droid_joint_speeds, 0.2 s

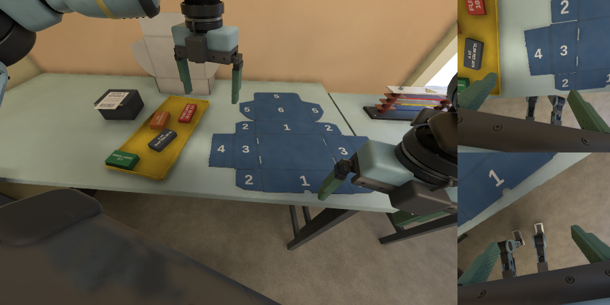R joints 135 40 -82 123 105 -98 85, 407 -144 126, 0 0 -100, 0 -100 0, 110. L joints 152 38 -97 94 113 -98 56, 523 196 210, 0 0 -100, 0 -100 0, 110. Torso joints 297. Base. Head 22 49. Camera 219 29 394, 61 24 -76, 37 -93 0

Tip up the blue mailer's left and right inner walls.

[0.00, 0.00, 0.00, -0.01, 0.00, 0.00, 0.00, 0.00, 0.00, 0.00, 0.00, -0.01, 0.00, 0.00, 0.00, 0.00, 0.000, 0.086, -0.162, 0.32, 0.00, 0.00]
